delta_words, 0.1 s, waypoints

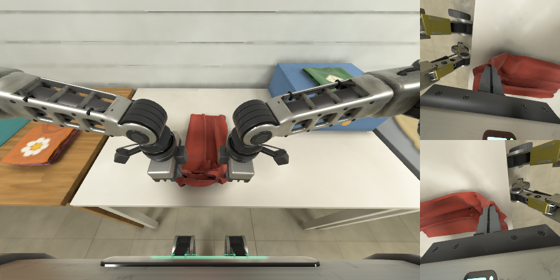R 58 376 180, -8 100 4, -2 4 -100, 2. L -94 377 180, 8 100 3, 1 -4 100, 2. Base. Head 0 52. Camera 1276, 0 78 62, 100 0 0

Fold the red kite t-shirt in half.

R up 40 away 30 tipaway 2 tipright 1 close 1 L up 40 away 30 tipaway 2 close 1 B500500500 E499499
